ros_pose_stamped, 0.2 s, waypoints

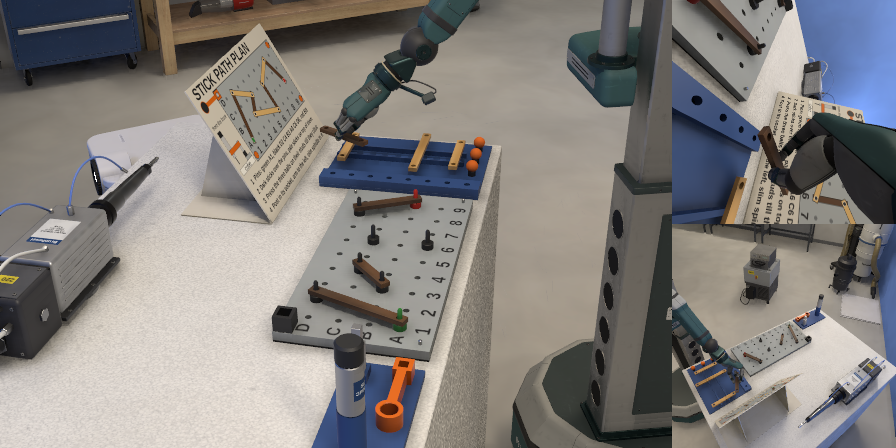R 17 696 997, 42 38 -82, -67 74 0, 5, tips 15 32 123, 16 61 125, 7 45 62. Base. Camera -1748 833 1774, 87 -6 -49, -8 -100 -4
pose: {position: {x: 0.0172, y: 0.6959, z: 0.9971}, orientation: {x: -0.341, y: 0.891, z: 0.109, w: 0.279}}
gripper: {position: 0.0054}
thumb: {thumb_x: 0.0150, thumb_y: 0.0323, thumb_z: 0.1234}
index: {index_x: 0.0155, index_y: 0.0606, index_z: 0.1250}
middle: {middle_x: 0.0068, middle_y: 0.0449, middle_z: 0.0625}
base: {forward: 0.0000, left: 0.0000, turn_left: 0.000}

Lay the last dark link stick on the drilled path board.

pose: {position: {x: 0.0164, y: 0.6956, z: 0.9968}, orientation: {x: -0.341, y: 0.891, z: 0.109, w: 0.279}}
gripper: {position: 0.0000}
thumb: {thumb_x: 0.0163, thumb_y: 0.0400, thumb_z: 0.1213}
index: {index_x: 0.0166, index_y: 0.0524, index_z: 0.1226}
middle: {middle_x: 0.0068, middle_y: 0.0449, middle_z: 0.0624}
base: {forward: 0.0000, left: 0.0000, turn_left: 0.114}
